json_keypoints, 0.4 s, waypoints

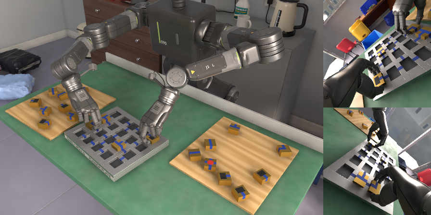R 627 92 43, 0 0 -100, 4 100 0, 34, tips 14 21 124, 24 70 125, 6 70 125, -10 43 56, -22 42 51. L 527 304 43, 0 0 -100, -100 2 0, 34, tips 15 -22 124, 24 -71 126, 7 -71 125, -10 -43 56, -22 -42 51. Base. Camera 1071 874 704, -59 -57 -57, -69 72 0
{"right": {"points": [626.6, 92.3, 162.7, 625.5, 65.3, 42.7, 627.5, 119.1, 42.7], "thumb": [14.1, 21.5, 124.5], "index": [23.8, 70.2, 125.5], "middle": [6.2, 70.4, 125.4], "ring": [-9.7, 42.6, 55.7], "little": [-21.9, 41.7, 50.8]}, "left": {"points": [526.5, 305.0, 162.7, 500.0, 304.9, 42.7, 553.7, 304.0, 42.8], "thumb": [14.7, -22.3, 124.4], "index": [23.9, -71.0, 125.6], "middle": [6.8, -71.1, 125.4], "ring": [-10.1, -43.4, 55.8], "little": [-21.9, -41.6, 50.9]}, "base": [0.0, 0.0, 0.000]}

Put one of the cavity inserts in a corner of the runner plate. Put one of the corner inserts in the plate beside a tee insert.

{"right": {"points": [626.7, 92.3, 161.3, 625.3, 61.1, 41.4, 627.7, 123.1, 41.3], "thumb": [15.1, 18.3, 124.4], "index": [23.7, 74.9, 125.3], "middle": [7.1, 74.4, 125.2], "ring": [-9.9, 42.5, 55.8], "little": [-21.4, 41.3, 51.2]}, "left": {"points": [525.9, 305.1, 161.3, 495.5, 305.1, 41.2, 557.1, 304.1, 41.4], "thumb": [14.6, -18.3, 124.3], "index": [22.9, -74.1, 125.6], "middle": [6.8, -75.2, 125.3], "ring": [-10.2, -43.7, 55.6], "little": [-21.5, -41.6, 50.8]}, "base": [0.1, 0.1, 0.000]}
